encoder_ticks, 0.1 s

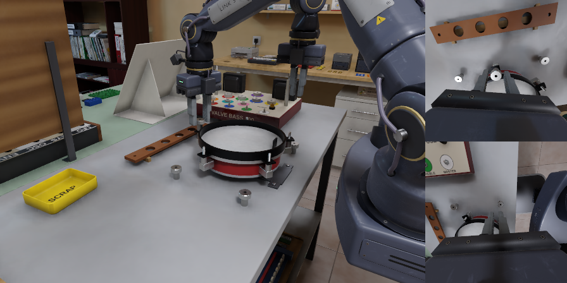R joints 2 12 23 122 -27 59 -52, 339 -154 171, -1 0 -100, -100 0 1, 9. L joints -48 63 -47 73 25 63 167, 543 11 105, 0 0 -100, -33 -95 0, 34. Torso joints 498. Base. Camera 141 644 369, 45 -79 -40, -87 -50 1
2070,2182,2313,3431,1737,2716,1456,9,1506,2766,1518,2881,2327,2767,3953,34,498,0,0,2048

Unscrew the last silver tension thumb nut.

2070,2182,2313,3431,1737,2716,1456,10,1510,2763,1527,2880,2318,2765,3921,34,498,0,0,2048
